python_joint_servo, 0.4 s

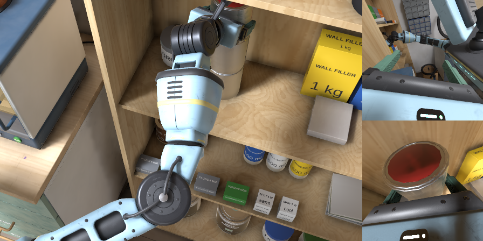R joints 129 51 -80 66 -119 54 29, 759 -480 263, 88 -15 -46, -17 -98 0, 95. L joints 95 34 -16 113 -53 70 -38, 385 107 372, -16 -99 -7, -91 17 -38, 110. Torso joints 397. Camera 14 -624 992, 51 18 -84, 34 -94 0
right.servo_j([2.256, 0.894, -1.391, 1.146, -2.077, 0.936, 0.509])
right.gripper.move(0.095)
left.servo_j([1.651, 0.602, -0.288, 1.974, -0.926, 1.222, -0.660])
left.gripper.move(0.110)
torso.move(0.397)

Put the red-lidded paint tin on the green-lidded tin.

right.servo_j([2.256, 0.891, -1.390, 1.140, -2.075, 0.936, 0.505])
right.gripper.move(0.110)
